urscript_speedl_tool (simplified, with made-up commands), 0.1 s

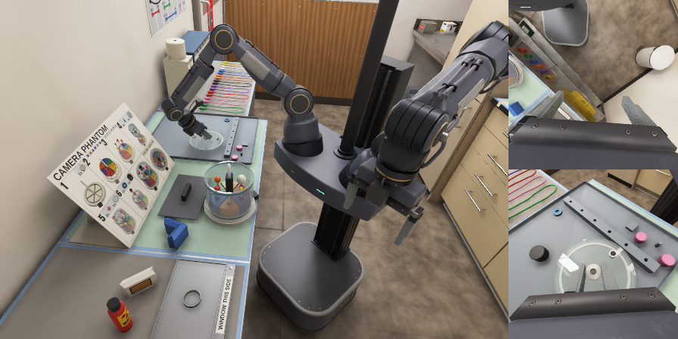R -183 701 1086, 46 77 45, 70 0 -71, 27. L 261 451 399, 0 100 0, 64 0 -77, 110. Base. Camera 758, 2 63 77, 100 -4 0

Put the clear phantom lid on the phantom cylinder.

right: speedl(in_tool([0.064, 0.048, -0.110, -0.18, -0.13, 0.23]), a=5)
right: rq_move(255)
left: speedl(in_tool([0.000, 0.000, 0.000, 0.00, 0.00, 0.00]), a=5)
left: rq_move(0)
set_base([0.000, 0.000, 0.00])
